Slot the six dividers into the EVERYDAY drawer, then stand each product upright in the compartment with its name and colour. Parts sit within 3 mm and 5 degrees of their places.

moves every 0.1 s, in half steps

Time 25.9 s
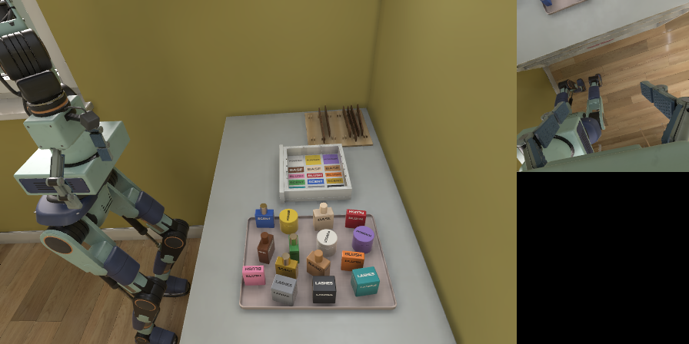C541 R397612387501600500490500401138e347511453

hold
B501502500
B504506501
B508512502
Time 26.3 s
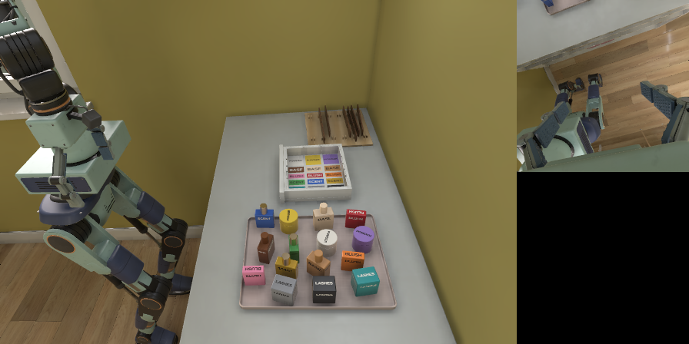C541 R398612388501600500490500401138e347511454

B512519503
B516525504
B518529505
B520531505
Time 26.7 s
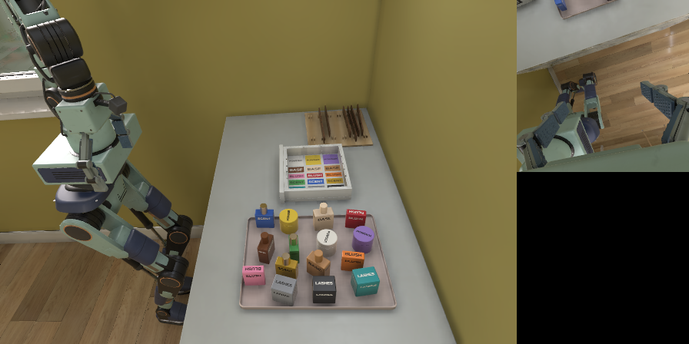C541 R407612400501600500491500400138e355511463

B521533505
B522534505
B522534505
B520532505
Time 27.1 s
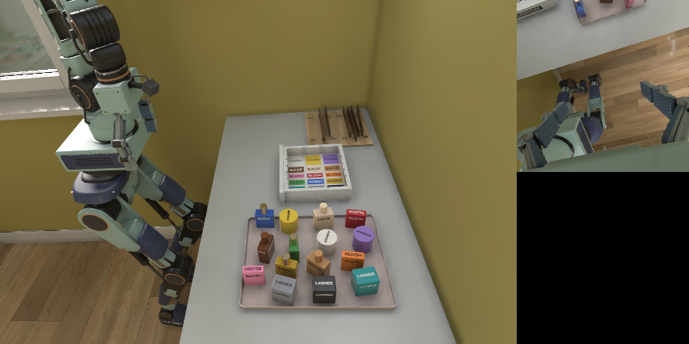C541 R419612415500600500493500400138e366511477

B519530505
B516526504
B513521503
B510515503
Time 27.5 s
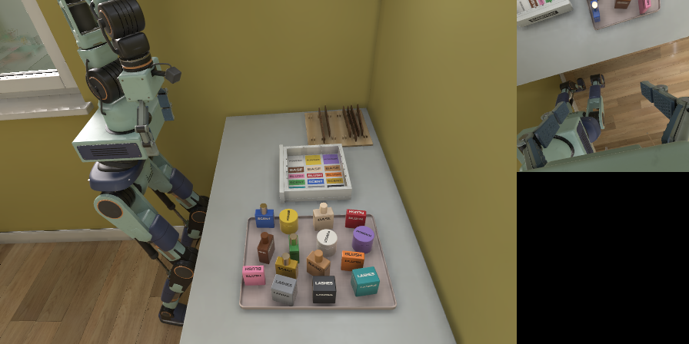C541 R427612426500600500494500400138e374511489

B506509502
hold
hold
hold
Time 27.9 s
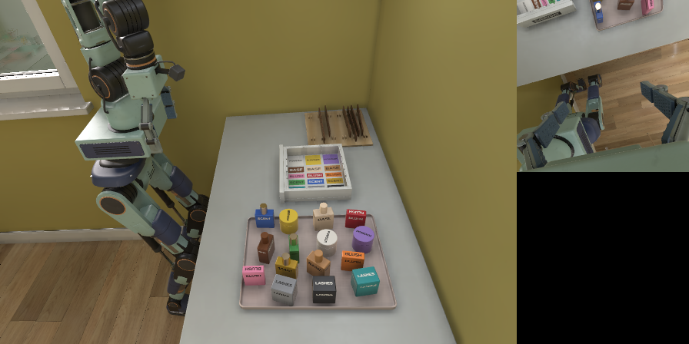C541 R428612427501600500494500400138e375511491

hold
hold
hold
R522506520500506500460
R549514544500512500460
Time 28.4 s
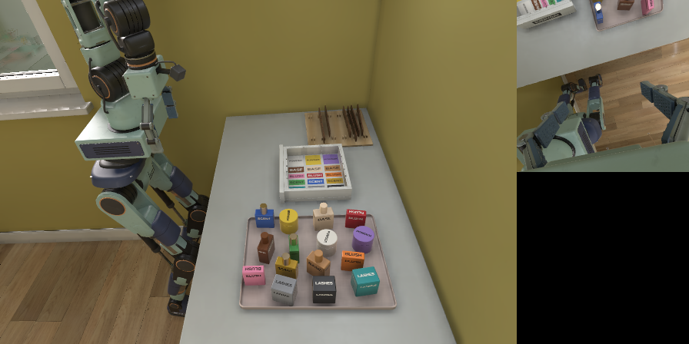C541 R430613429501600500492500400138e375511491

R570520562500518500460
R585526576500524500460
R593526583500530500460
R593526583500534500460
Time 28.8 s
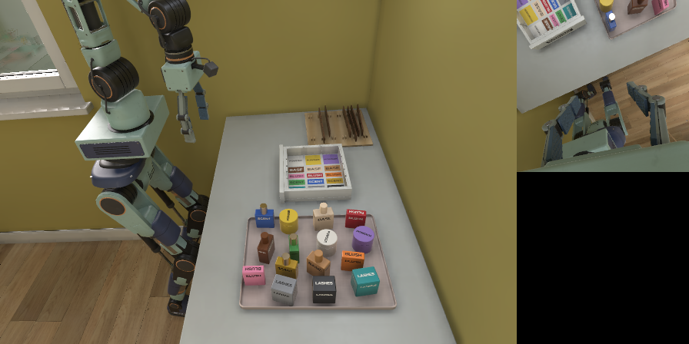C541 R448618445500600499475499403091e381511489

R590526581500538498460
R591526583502540498460
R593526583502542498460
R592528581500544498462
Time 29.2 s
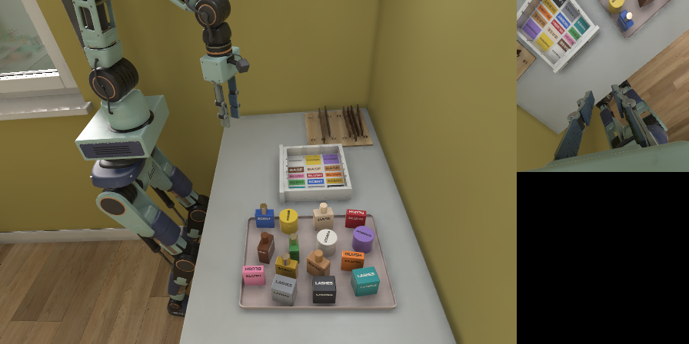C541 R468624463499600499447499415033e394513487

R592526579500544498500
R592526581502546498500
R593530583502546498500
R593532583500546498500
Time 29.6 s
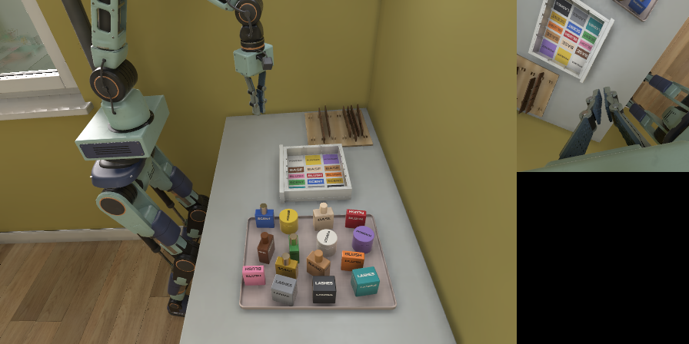C541 R488630481499600500422499438008e412518488

R594532580500546498500
R592532579501544496500
R590536579501544496500
R589538577500542498500
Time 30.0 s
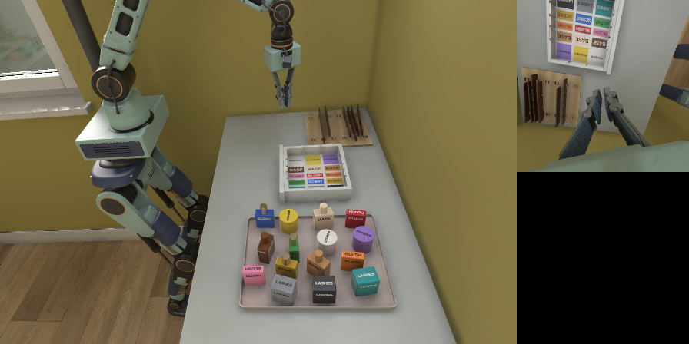C541 R508637500499600500405499468008e430527495

R589540575500538498500
R589544575500536498500
R587552573501532496500
R584560572501528496500
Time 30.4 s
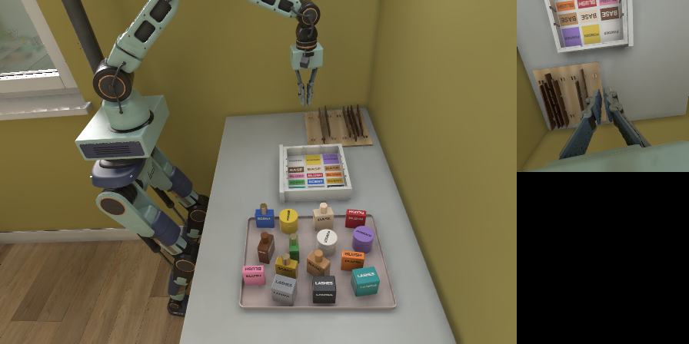C541 R527647517499600500400499494008e447544505

R577570565500520498500
R570578558500514498500
R548576538
R525560516
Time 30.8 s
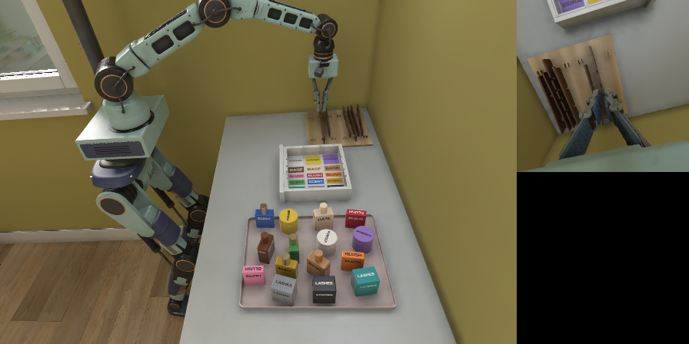C541 R541663530498600500400499506008e460567513

R511534504
hold
hold
hold
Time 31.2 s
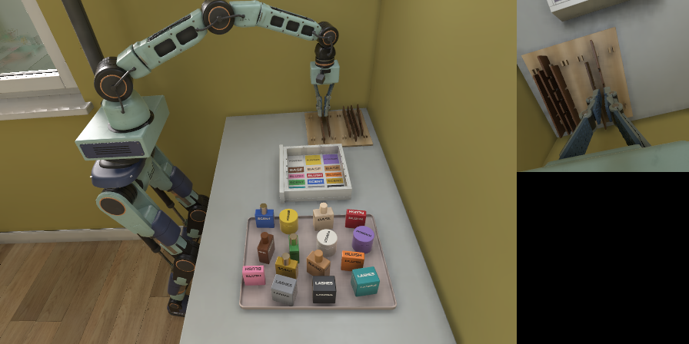C541 R542668530500600500400500505008e461570513

hold
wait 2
R500500498
hold
hold
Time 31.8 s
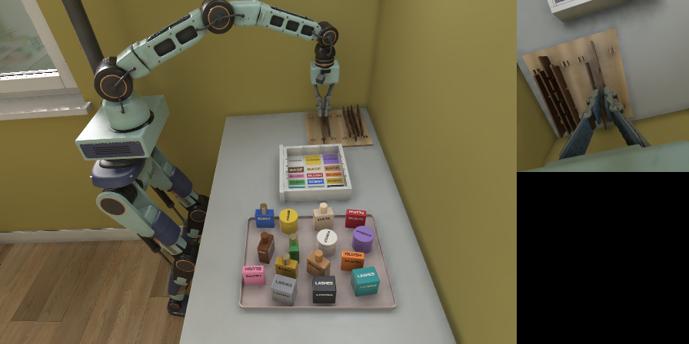C541 R542668530500600500400500505008e461570513

hold
R498518509
R493534516502500498500
R494538511
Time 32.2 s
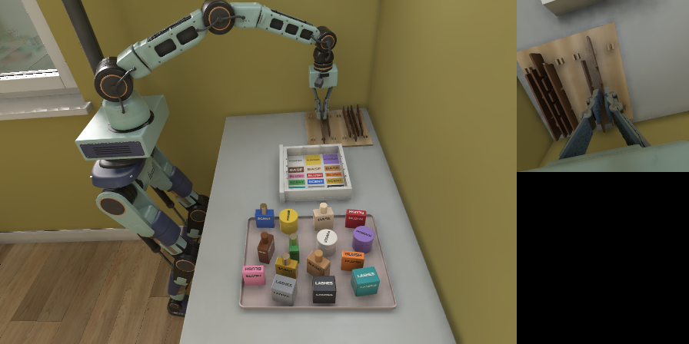C541 R541673532501600501400501505008e461571514

R499530504
R500528500
R502524500
R500516498
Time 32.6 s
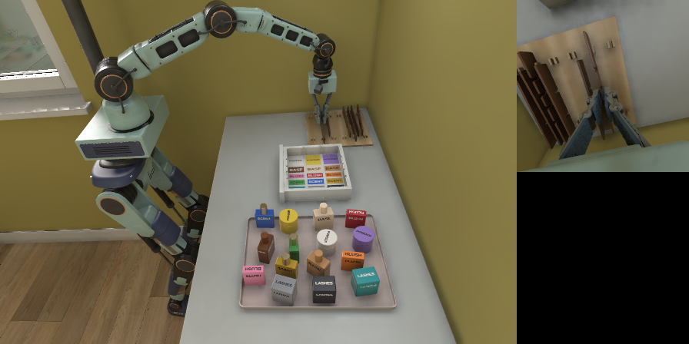C541 R541678532501600501400501505008e462573514

hold
hold
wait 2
R500500500500500500492
hold
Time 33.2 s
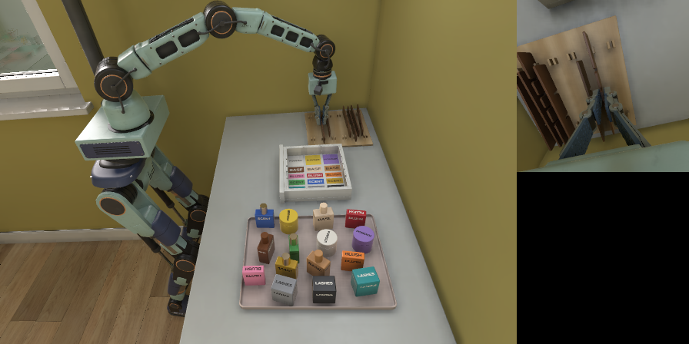C541 R541679532501600501400501505006e462574514

hold
hold
hold
hold
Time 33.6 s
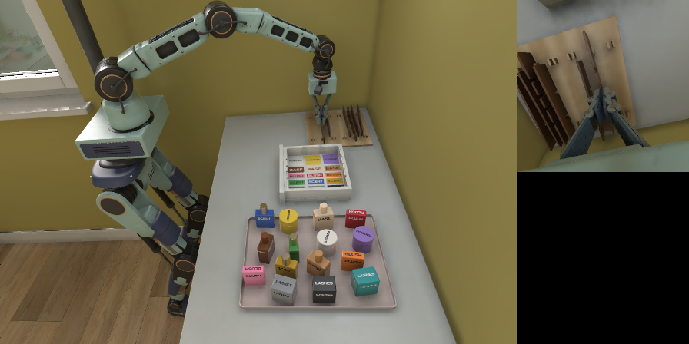C541 R541679532501600501400501505003e462574514

R494498501
R488498500
R482498501
R476500502
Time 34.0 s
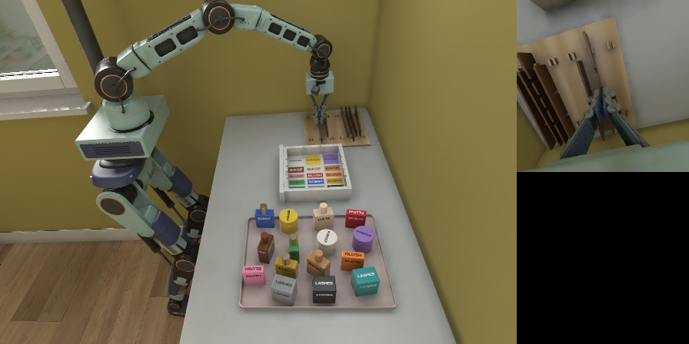C541 R538678532501600501400501505003e461571514

R476500502
R474500501
R474500501
R470500502
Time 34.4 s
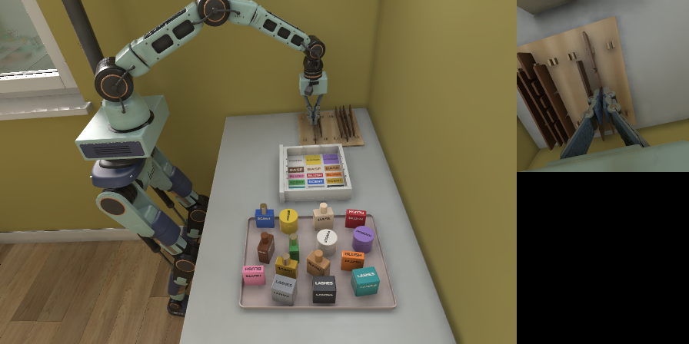C541 R533678532501600501400501505003e458565515

R470498503
R470498502
R470500502
R470500502
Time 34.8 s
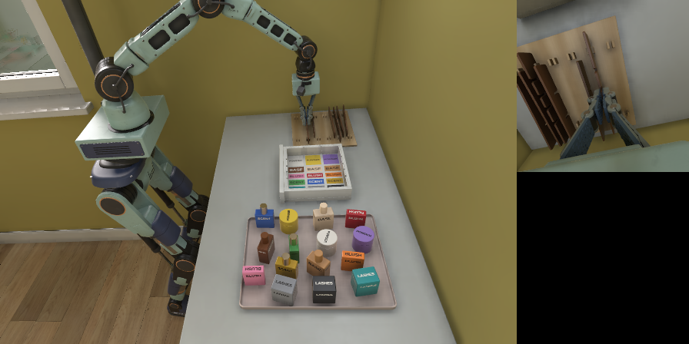C541 R526678533501600501400501505003e455559516

R468500502
R468500502
R470500502
R472500503
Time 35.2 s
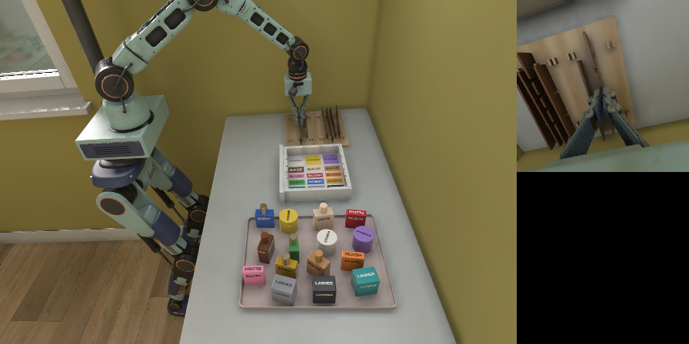C541 R520678533501600501400501505003e452554516

R474500503
R474498501
R476498500
R478500500
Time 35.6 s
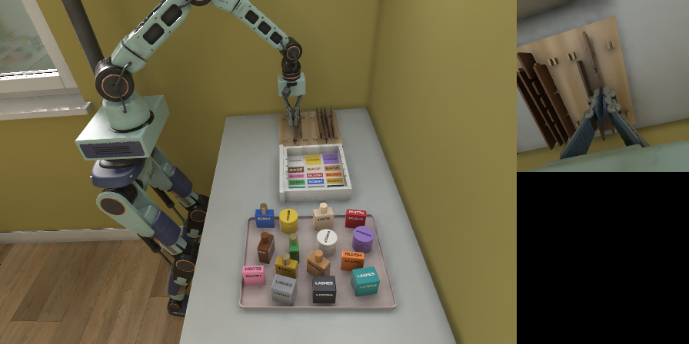C541 R514678533501600501400501505003e449551517

R480500502
R484500501
R492500501
R496500501
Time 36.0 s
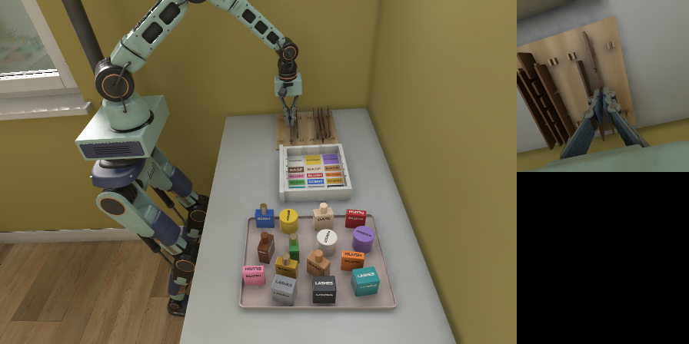C541 R512678534501600501400501505003e448549517

hold
hold
hold
hold
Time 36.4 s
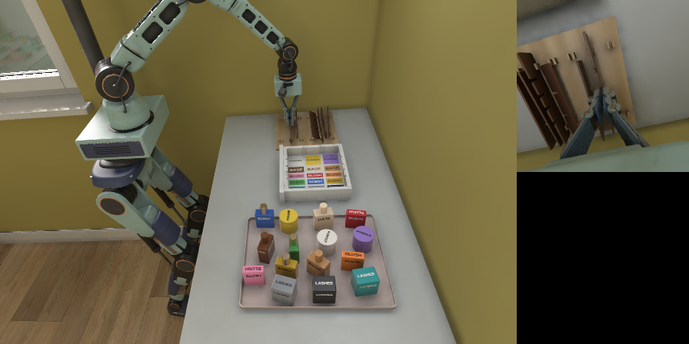C541 R511678534501600501400501505003e448549517

hold
R500472500500496502500e494486487
R501444496500488502500
R509436474500468500500
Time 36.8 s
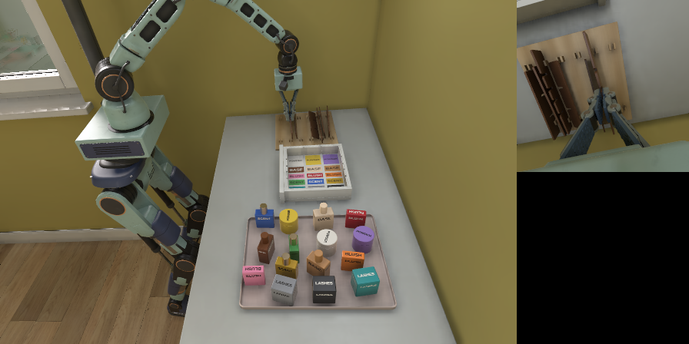C541 R512670533501600501400501498003e446546515

R514446453500446500500
R519464439500434500500
R521480435500428500500
R519492439500430502500
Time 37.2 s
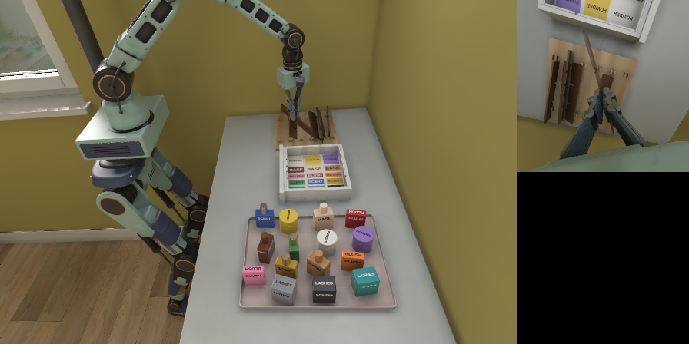C541 R516663520500600501414501450003e446542504

R517498440500428502500
R516502444500430500500
R515502446500430498500
R515504448500428500500
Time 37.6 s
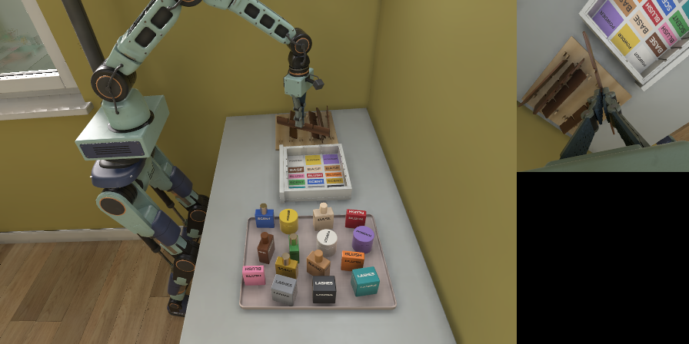C541 R519663507500600501452501412003e448543493

R515504450500428500500
R515504450500430500500
R515502450500430500500
R515502450500430500500e505516450
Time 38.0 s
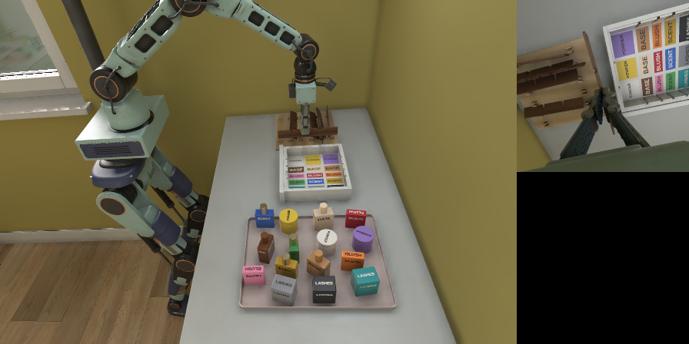C541 R523664496500600500504500400003e450546483

R515502448500428498500e505516450
R515504448500428498500e504518455
R515502450500430500500e504520457
R515504448500430500500
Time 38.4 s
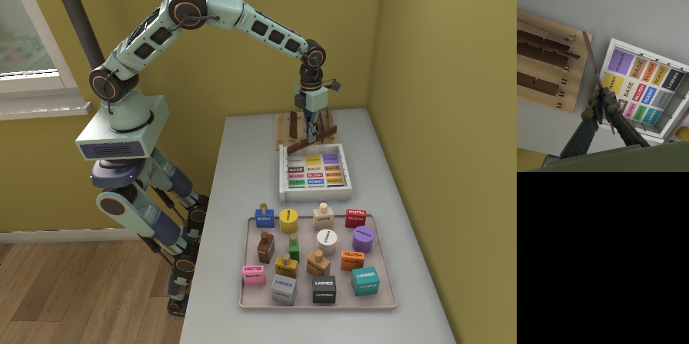C541 R526665485500600500555500417003e451551473

R517504446500430498500
R518504442500430500500
R519502439500428500500
R520504433500428500500
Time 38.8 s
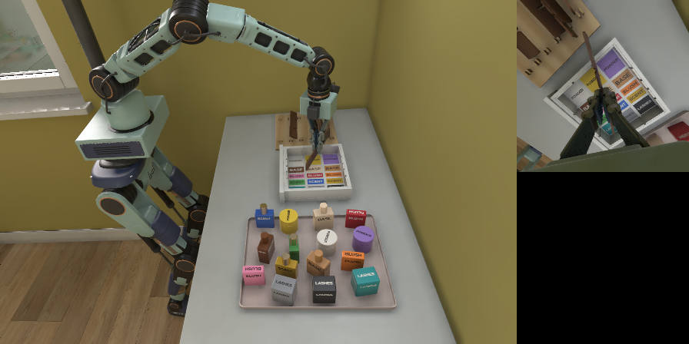C541 R530666472500600500590500457003e451556463

R521504429500432498500
R519504436500446498500
R515504448498462500500
R509502472498480500500
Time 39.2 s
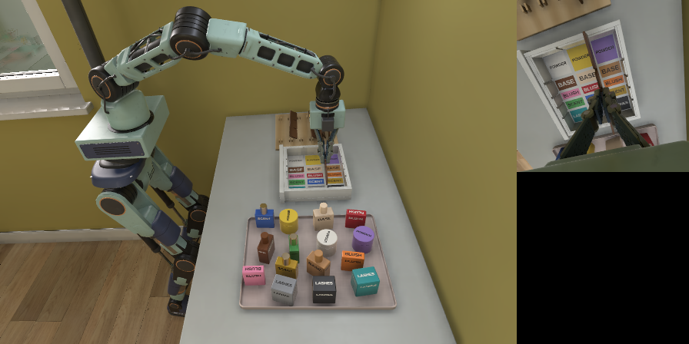C541 R534666459500600500600500492003e452563456

R502500491
R500500500500498498500
hold
hold
hold
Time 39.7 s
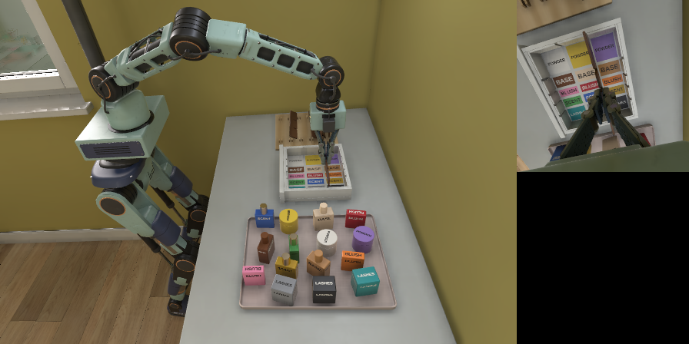C541 R534666458501600500600499494003e452563455

hold
R500500502
hold
R500500502
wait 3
R498502502
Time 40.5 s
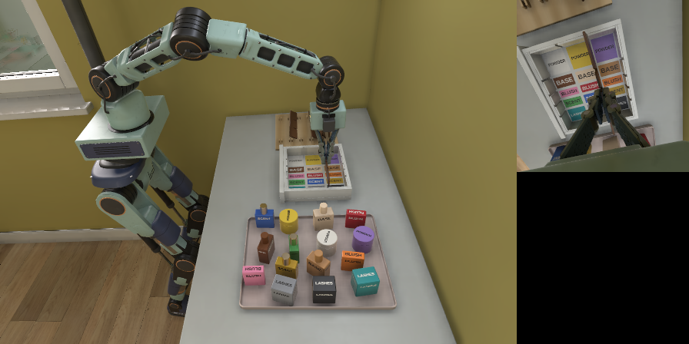C541 R534666459501600500600499494003e452563455

R495506507
R495508507
R498510502
R500510500
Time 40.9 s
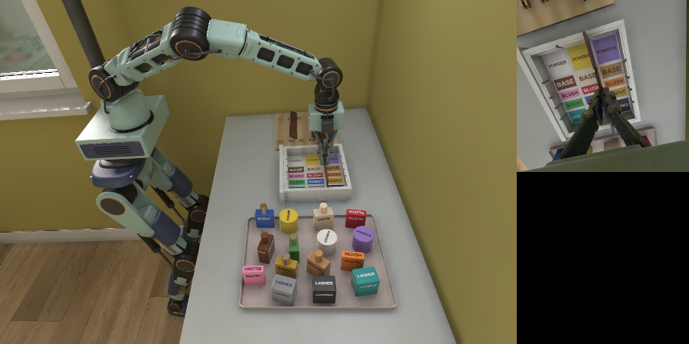C541 R533668460501600500600499494003e452563455

R500510500
R500510500
R500512500
R500514500498500500500
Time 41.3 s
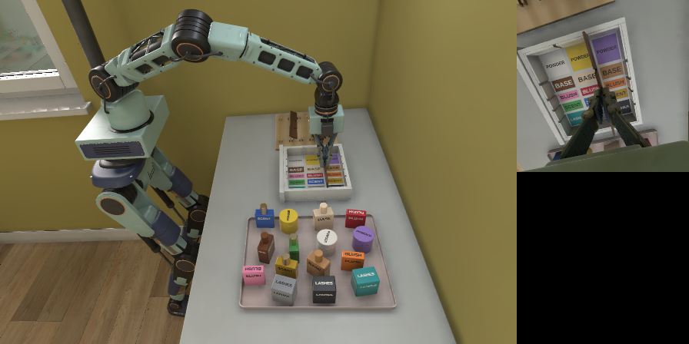C541 R533671460501600500600499494003e452565455

R500512500
R500510500
R500512500
R500512500
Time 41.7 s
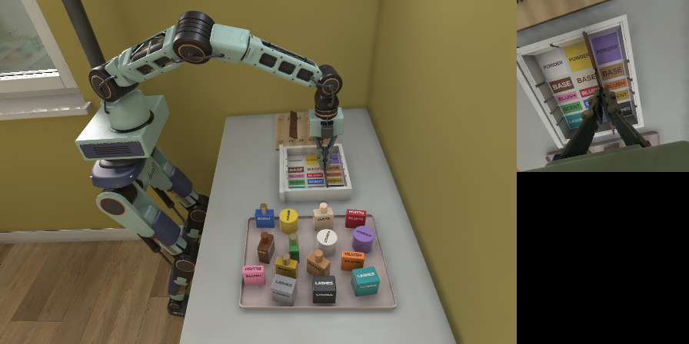C541 R533673460501600499600499494003e453566455

R500512500
R500512500
R500512500
R500510500
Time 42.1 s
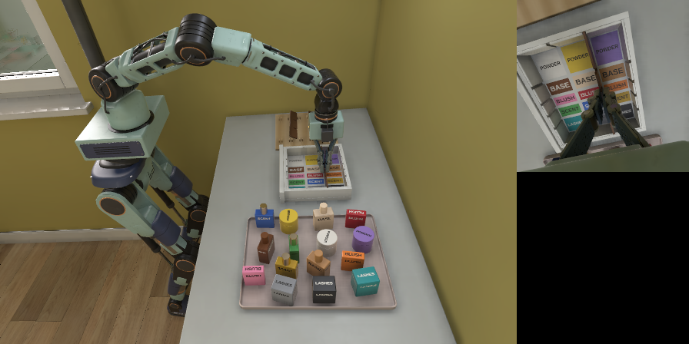C541 R533676460501600499600499494003e454567455

R500510500
R500508500
hold
hold
R500502500500500500510
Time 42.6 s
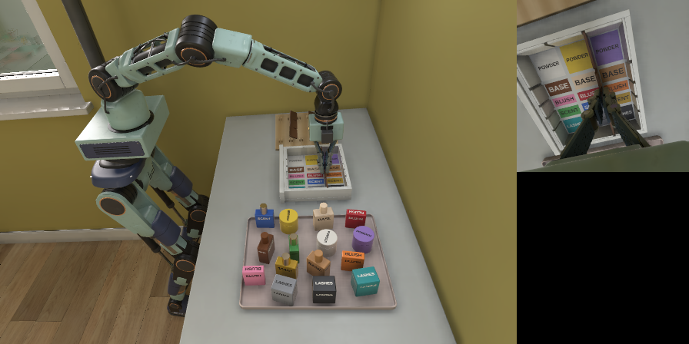C541 R533677460501600499600499494003e454568455

R500502500500500500508
hold
hold
R500486500
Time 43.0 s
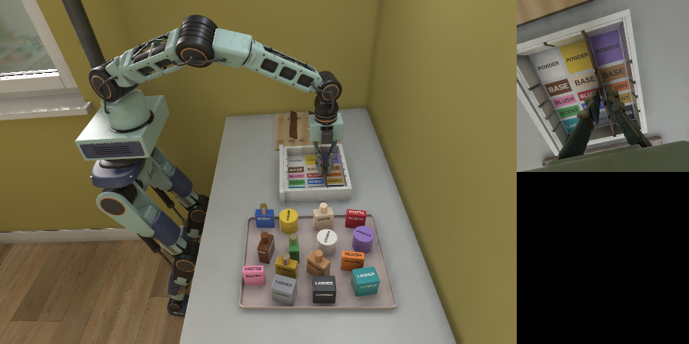C541 R533677460501600499600499494014e454568455

R500464500
R503448514
R505444536
R508456564500500502496e503482526
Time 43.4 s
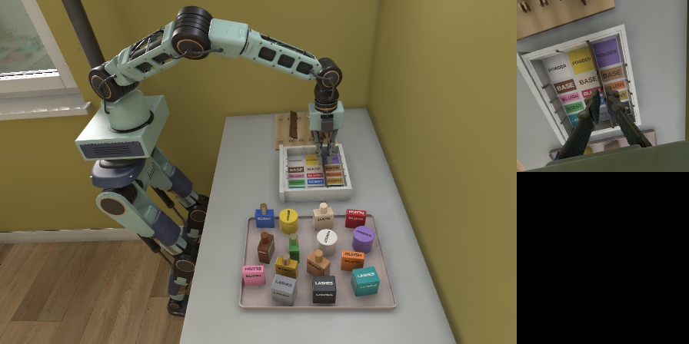C541 R534667463501600499600499494014e453562458

R510474590e511492539
R513494603e517500548
R514506611
R514514607
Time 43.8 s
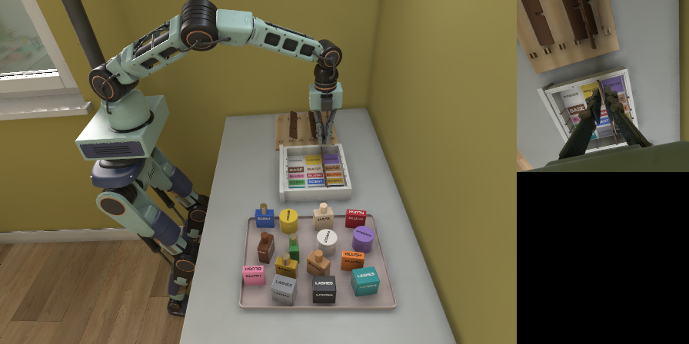C541 R536665485500600499600500494010e456562468

R513516603
R510516590
R507512570
R506506542
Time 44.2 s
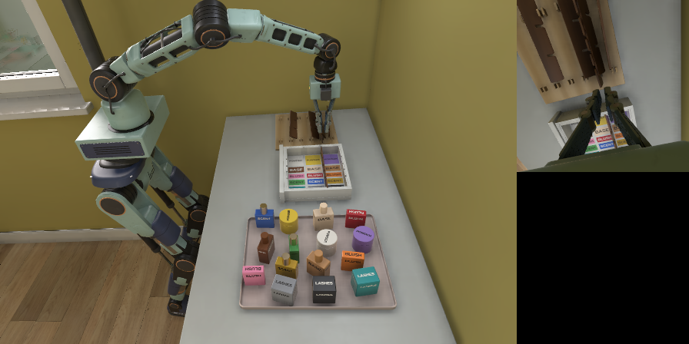C541 R539668505500600499600500494010e461566479

R501502516
R500500502
hold
R500500500502500500500
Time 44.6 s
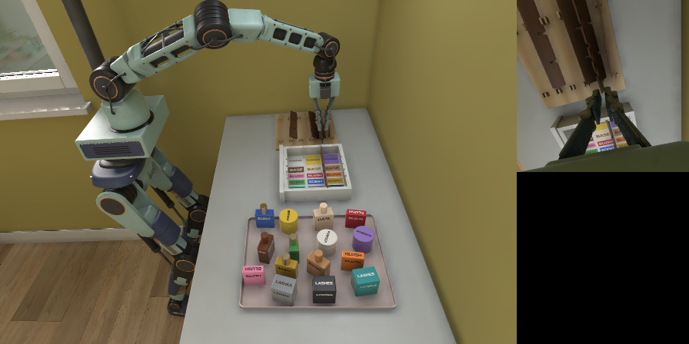C541 R539668507500600500600500494010e461567480

R500500500
R500508498500500500508
R500524500500498500500
R500532500
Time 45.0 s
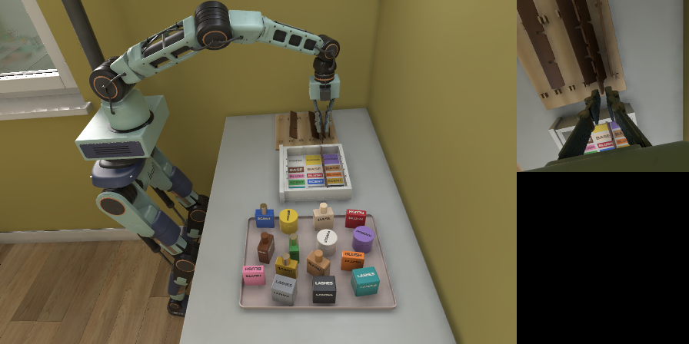C541 R539671507500600500600500495018e462568480

R500530500
R500528498
R500524498
R500518500
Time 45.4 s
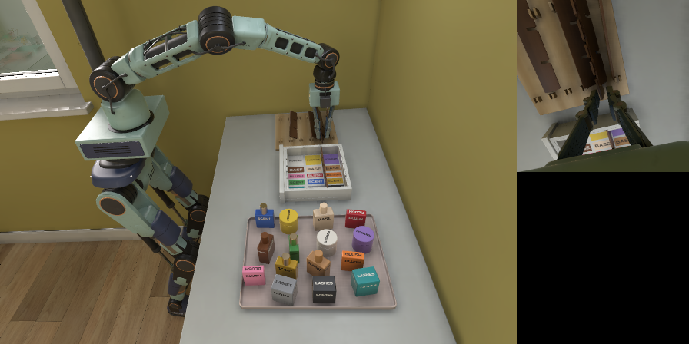C541 R539677507500600500600500495018e463571480

hold
hold
hold
hold
R500500500500500500482
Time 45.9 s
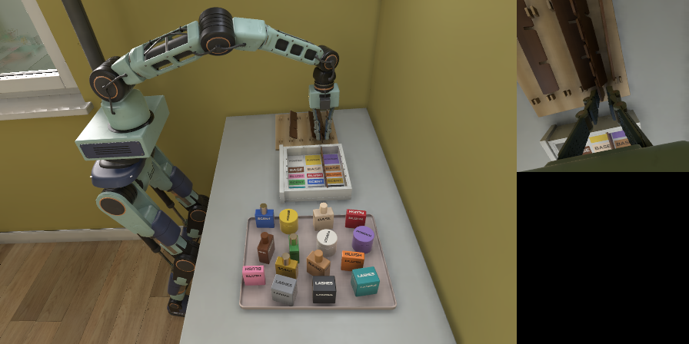C541 R539678507500600500600500495018e463571480

hold
hold
hold
hold
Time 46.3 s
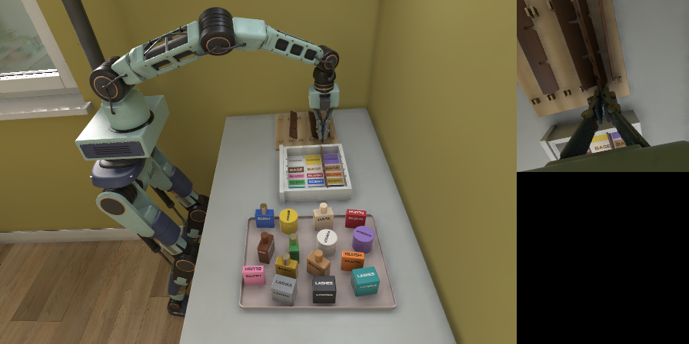C541 R539678507500600500600500495003e463571480

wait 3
R500500498
R499498496
R501498492
R500498490
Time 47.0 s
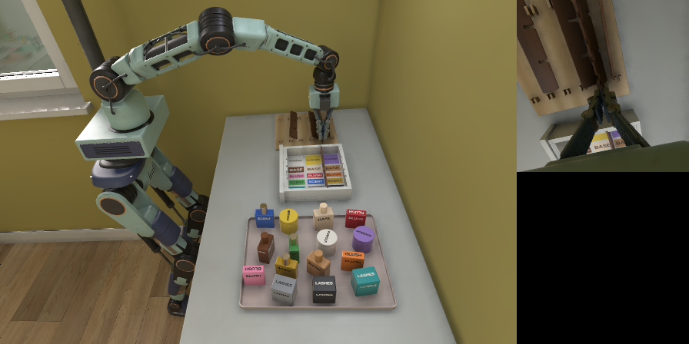C541 R539678506500600500600500495003e463571480

R500500488
R500500488
R498502490
R499502496500500500510
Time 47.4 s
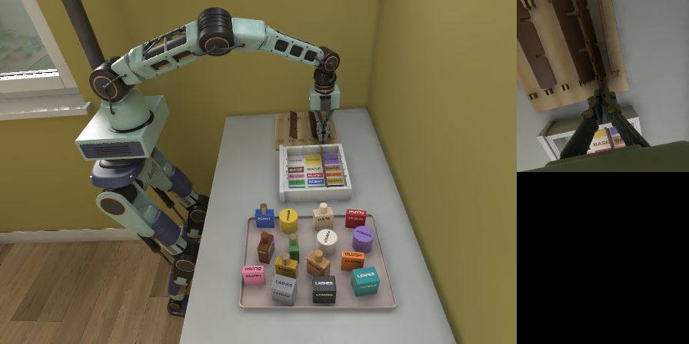C541 R538678504500600500600500495003e463571478

R500502498500500500507
hold
R500500500
R500500502
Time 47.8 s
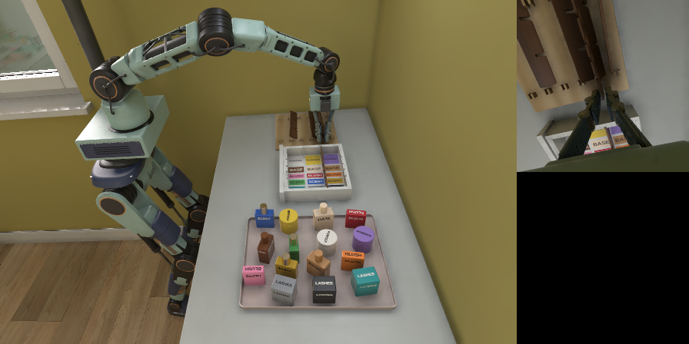C541 R539678503500600500600500495013e463571478

R499500508
R501500514
R501500516
R501500514
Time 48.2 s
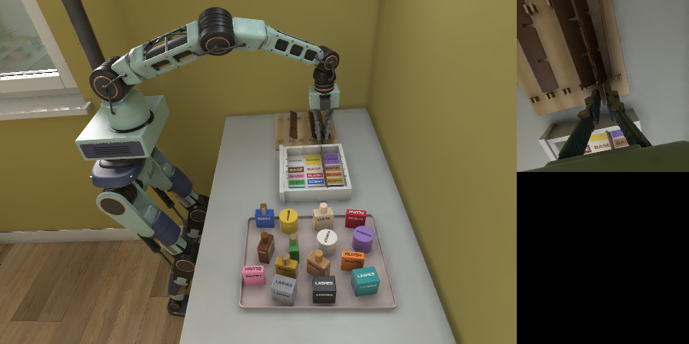C541 R539678506500600500600500495013e463571480

R501500508
hold
R500500500
R500500500500500500487
hold
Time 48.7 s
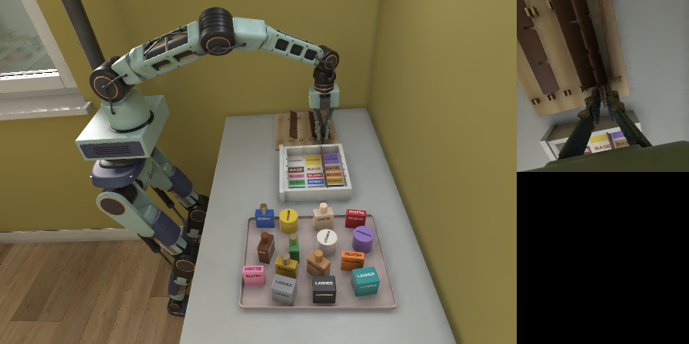C541 R539678507500600500600500495013e463571480

hold
hold
hold
hold
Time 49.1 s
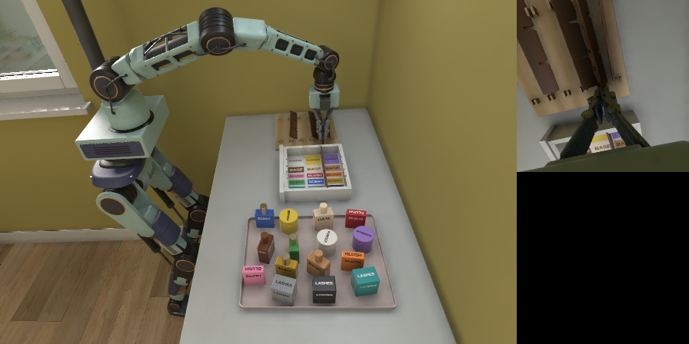C541 R539678507500600500600500495003e463572480

hold
hold
R500474500
R500448498
R497432496
